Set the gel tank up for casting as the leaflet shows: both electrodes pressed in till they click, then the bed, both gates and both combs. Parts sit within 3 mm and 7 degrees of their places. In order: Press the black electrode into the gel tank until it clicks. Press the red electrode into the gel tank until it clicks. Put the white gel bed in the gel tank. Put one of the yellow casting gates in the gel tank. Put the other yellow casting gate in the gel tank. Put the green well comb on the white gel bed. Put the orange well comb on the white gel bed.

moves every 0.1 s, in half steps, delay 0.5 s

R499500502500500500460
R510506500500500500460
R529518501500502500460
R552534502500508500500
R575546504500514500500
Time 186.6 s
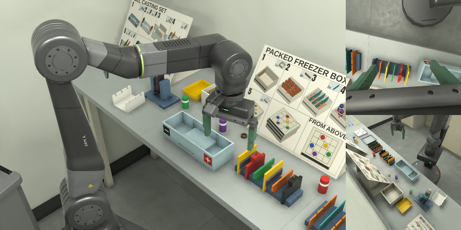C538 R526669437500600500415500553110e437589421

R589554502500518500460
R592558501500520497460
R591558503500520497500
R591556503501520498500
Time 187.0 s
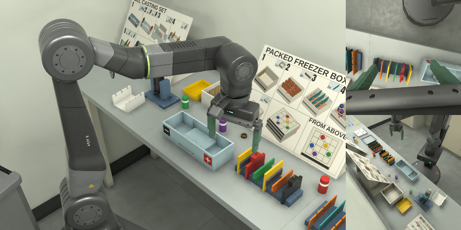C538 R532673437500600500416500555089e445590423

R589556502501518498500
R585554501498518499500
R565546502498514499500
R539536503501508498500
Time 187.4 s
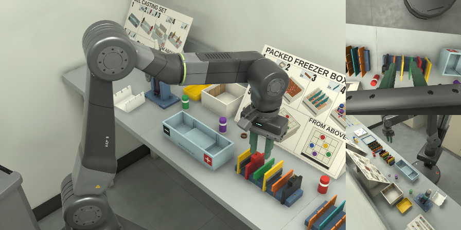C538 R553685438500600500425500566030e466596429

R517520500
R506506499
hold
hold
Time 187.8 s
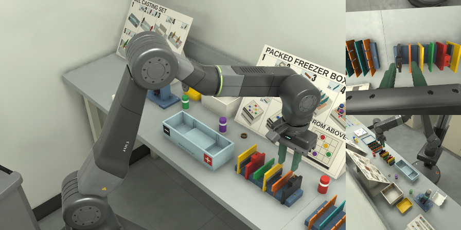C538 R571698438499600500434500575030e485605432

hold
hold
R496498499
hold
R496496499
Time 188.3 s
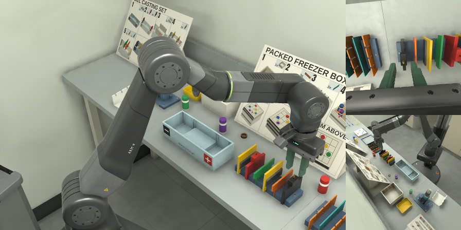C538 R574701438500600500435500576030e488607433

hold
R497498500
hold
R498508499
R498522499498500499500
R500536500
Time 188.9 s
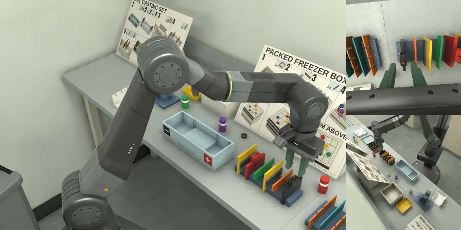C538 R573700438500600500435500576030e487607433

R499542502
R497538500
R498528499
R498516499
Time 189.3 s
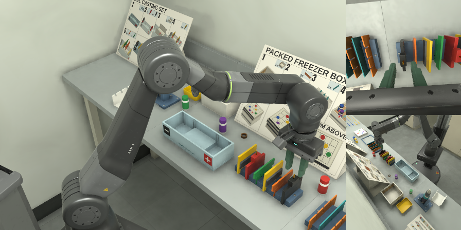C538 R573703438500600500435500576030e488607433

R496506499
hold
R498498499500500500470
hold
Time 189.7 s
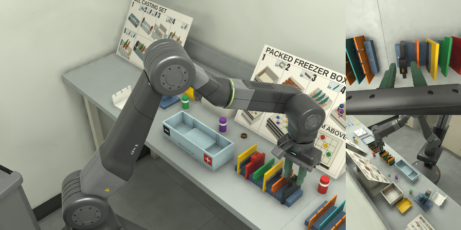C538 R574711438500600499435500576030e491610434

hold
hold
hold
hold
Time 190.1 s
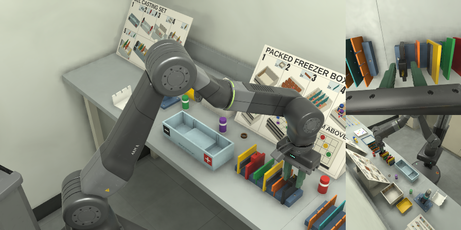C538 R573712438500600499435500576030e491610434

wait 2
R497478500
R497454500
R496426502
R492408504
R478402517
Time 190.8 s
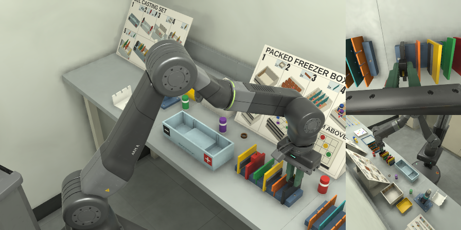C538 R573712438500600499435500576015e492610434

R463410535501500498500
R446434552
R431460564
R423482571
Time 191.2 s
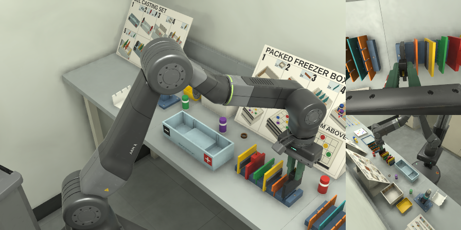C538 R573701438500600499435500576015e486606433

R423494575503500500500
R423500575
R421498574
R421498574501500498500
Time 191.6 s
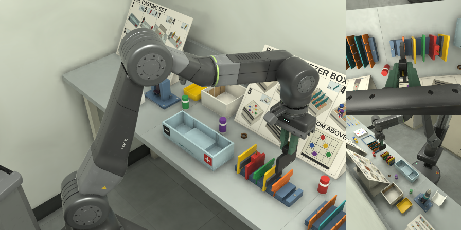C538 R564684447501600500435501576015e473599434

R421498574
R421500574
R423498575503500500500
R423498575
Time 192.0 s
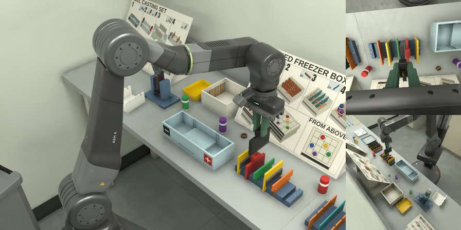C538 R547683464502600501435501576015e461595436

R423498575
R423500575
R424500573503500500500
R422500572
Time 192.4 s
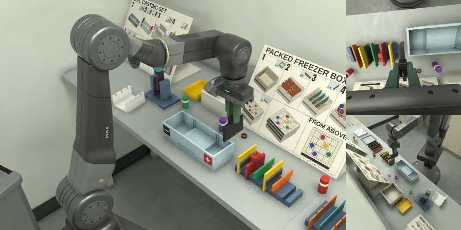C538 R530683480503600501435501576015e452593438

R421498574501500498500
R423500575
R427506573503500500500
R437528561
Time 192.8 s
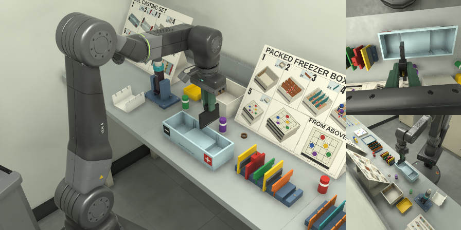C538 R513683497503600502435501576015e445592440

R453548545
R473550525
R489540509
R497522500
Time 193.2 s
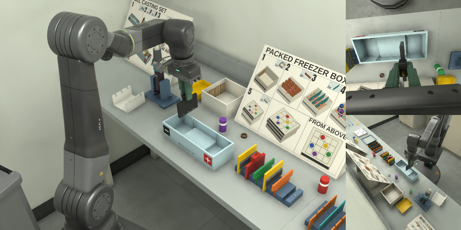C538 R496683514505600502435502576015e441592444

hold
hold
R500498497
hold
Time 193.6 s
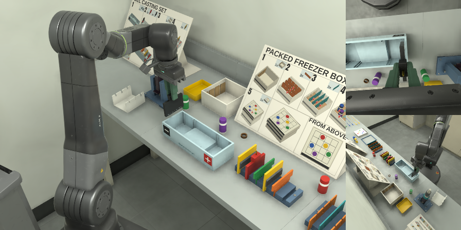C538 R488693522505600503435501576015e441594450

hold
R502500497
hold
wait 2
R500502497
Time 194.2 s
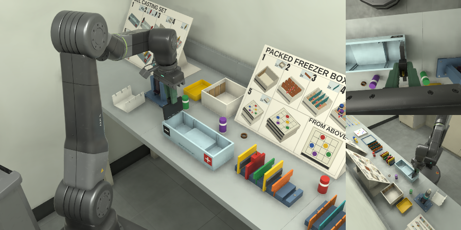C538 R488695522504600503435501576015e441594451

R498504496500498500500
R498508496
R500508497
R498506496
R496506495
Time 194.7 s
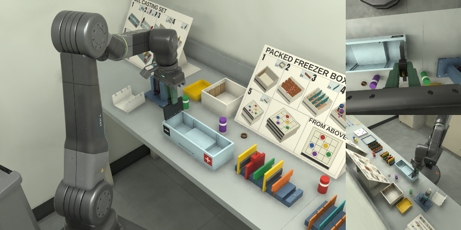C538 R488695522504600503435501576015e442594451

R500508497499500502500
R502514501497500505500
R503528502495500507500
R503540502495500504500
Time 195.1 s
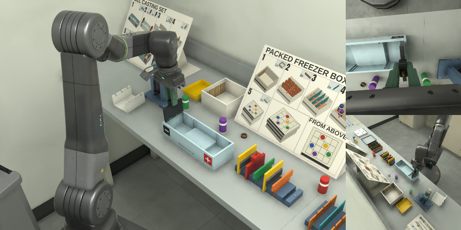C538 R488697522504600503435501576015e442595451

R500544500
R498542499
R500532497502500501500
R501518498
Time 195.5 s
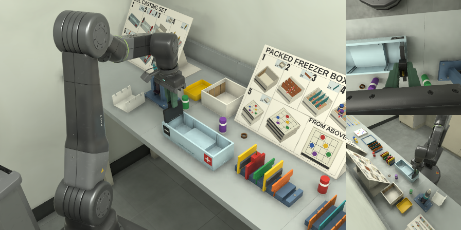C538 R488700522502600501435500576015e443596454

R500510497
R498510499
R498510499
hold
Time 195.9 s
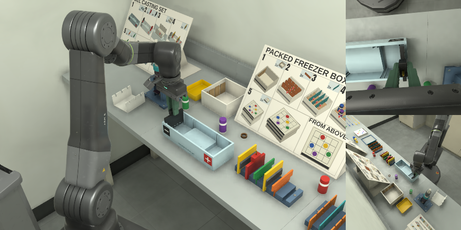C538 R488710522501600499435501576015e446598460

hold
R498506499
R498504499500500500514
R498502499500500500511
hold
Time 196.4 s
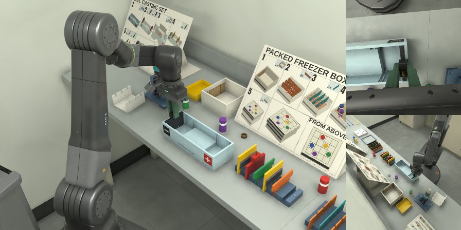C538 R488711522500600500435500576015e446599460

hold
hold
hold
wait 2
R500478497
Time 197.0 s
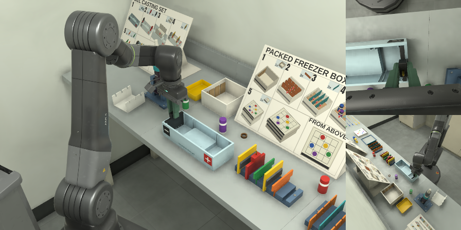C538 R488711522500600499435501576028e446599460

R501454496500500500504
R508436489
R521434481
R543456460
R563480439
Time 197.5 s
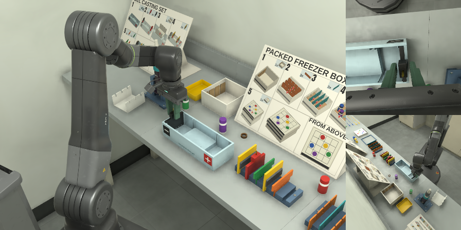C538 R488710522500600499435501576026e446598459

R576494427
R580498424
R580500424
R577500425
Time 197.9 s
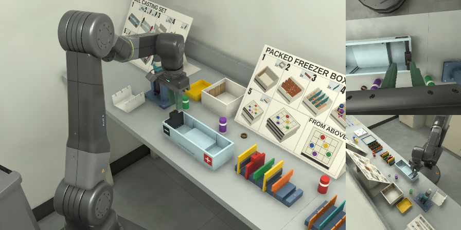C538 R493697518500600500435500576026e445595452

R577500425501500498500
R579500426
R579498426
R579498426
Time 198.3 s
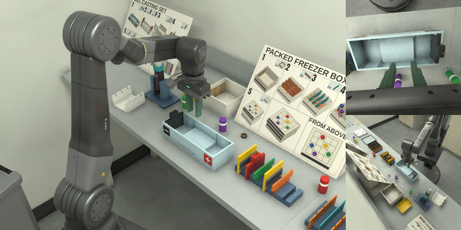C538 R511697502500600500435500576030e450595447

R579498423
R577500425
R573502431
R561508441
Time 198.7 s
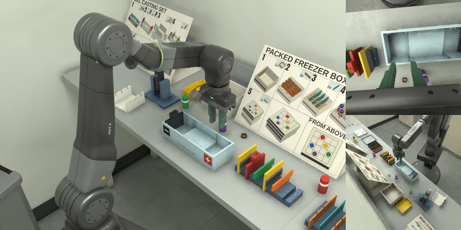C538 R528697485500600501435499576030e457595443

R540520460
R518528481
R505518493
R498506499
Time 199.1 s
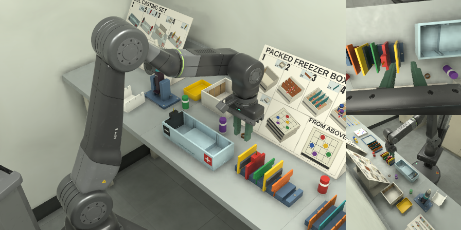C538 R546697469500600501435499576030e467598441

hold
hold
hold
hold
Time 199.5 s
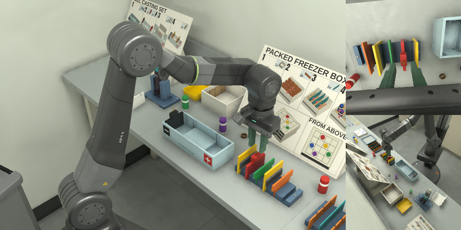C538 R552702464500600500435500576030e473600440

R497498500
R496496502
hold
R497498500
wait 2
R498512499500502500500
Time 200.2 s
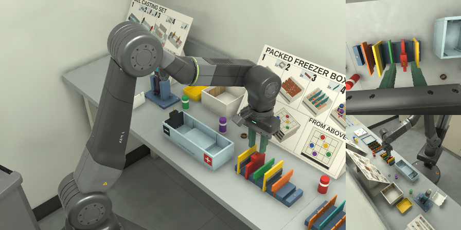C538 R551702464500600500435500576030e472600440

R498526499
R497536500500502500500
R496538499
R497532498
R498520499
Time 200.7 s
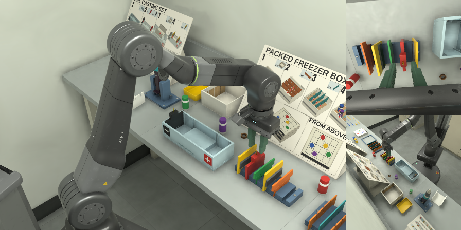C538 R551703464500600500435500576030e473600441

R497508500
R497502500
hold
R498498499500500500470
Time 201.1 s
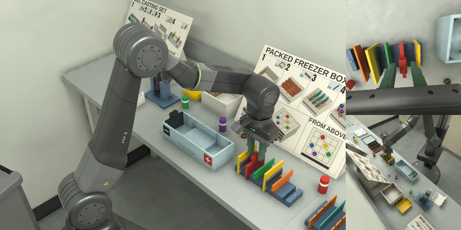C538 R551711464500600500436500577030e476602442

hold
hold
hold
hold
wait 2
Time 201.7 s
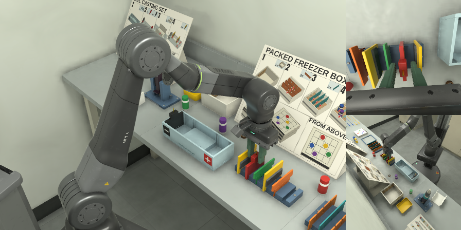C538 R551712464500600500436500577030e477603443

hold
R497478500
R497454500
R498426499
R494408501
R476410510501500498500
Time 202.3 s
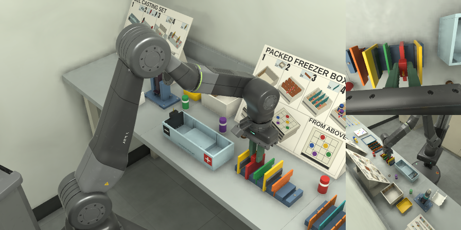C538 R551712464500600500436500577015e477603443

R452428523
R429458535502500497500
R413486547503500495500
R412504545503500495500
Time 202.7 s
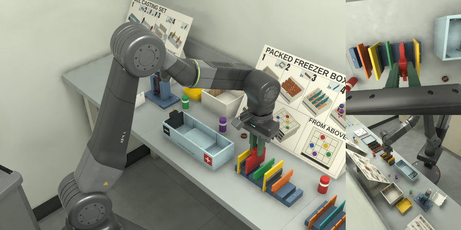C538 R551701464500600500436500577015e471599440

R424514539502500497500
R451526524503500500500
R478532511
R493522503
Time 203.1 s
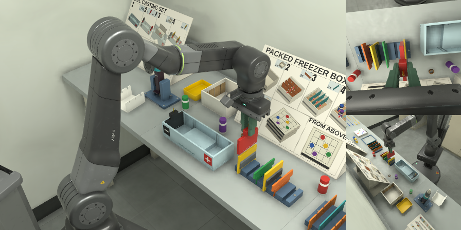C538 R540688470502600501436500577015e457594437

hold
hold
hold
R498504499501500498500
